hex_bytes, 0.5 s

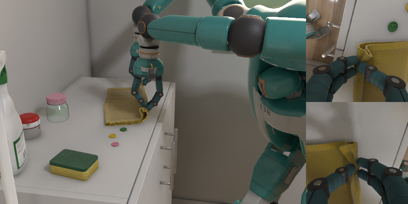R -35 376 1174, 1 100 1, 100 -1 6, 2, tips 0 -12 146, 12 7 147, -12 7 147. L -14 375 936, -4 100 0, -100 -4 -7, 0, tips 0 9 145, 12 -6 147, -12 -7 148. Camera 429, 0 37 93, 100 -1 0

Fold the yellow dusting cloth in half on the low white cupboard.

7F88888FC800800800FFF8008008008008008008008008008057768F585680A802FFF800800800800800800800800800
